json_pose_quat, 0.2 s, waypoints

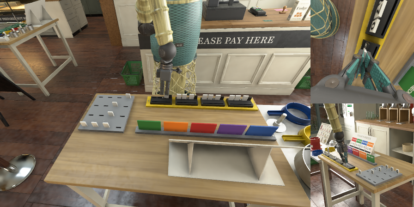R 581 -133 868, 11 -8 -99, 99 -12 12, 5. Base. Camera 1239 -171 1408, -72 -2 -69, 2 100 -6
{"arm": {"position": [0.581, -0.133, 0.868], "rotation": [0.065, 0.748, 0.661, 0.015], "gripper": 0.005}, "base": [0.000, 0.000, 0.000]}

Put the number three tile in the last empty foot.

{"arm": {"position": [0.582, -0.134, 0.864], "rotation": [0.023, 0.749, 0.662, 0.004], "gripper": 0.000}}
